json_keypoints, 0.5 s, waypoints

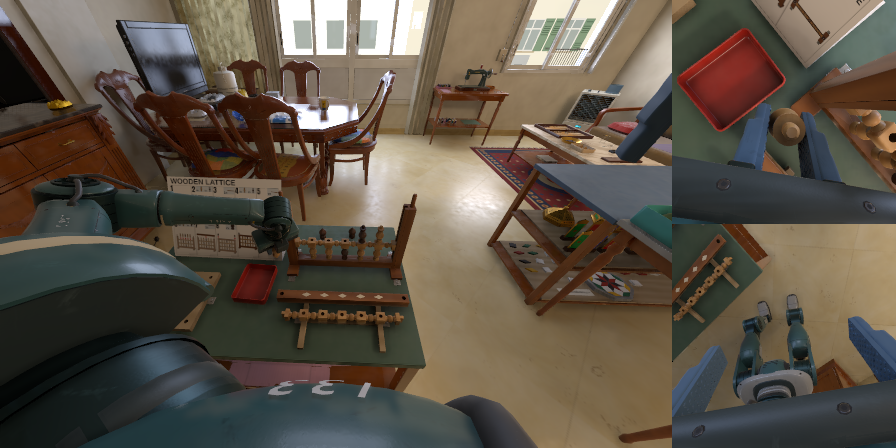R 393 -138 590, 0 0 -100, 0 -100 0, 110. L 403 437 173, 16 40 -90, 91 -41 -2, 25. Base. Head 31 41. Camera 102 44 662, 65 39 -65, 52 -86 0
{"right": {"points": [392.9, -137.6, 710.3, 393.0, -72.6, 590.3, 393.1, -202.6, 590.3]}, "left": {"points": [382.9, 389.2, 281.5, 423.3, 427.7, 172.9, 382.0, 446.3, 173.6]}, "base": [0.0, 0.0, 0.000], "head": [0.541, 0.707]}

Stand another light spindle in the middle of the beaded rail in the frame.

{"right": {"points": [393.2, -137.9, 709.8, 393.2, -72.9, 589.8, 393.2, -202.9, 589.8]}, "left": {"points": [479.8, 253.0, 303.0, 530.2, 271.5, 194.3, 508.3, 299.2, 194.5]}, "base": [-0.2, 0.1, 0.000]}
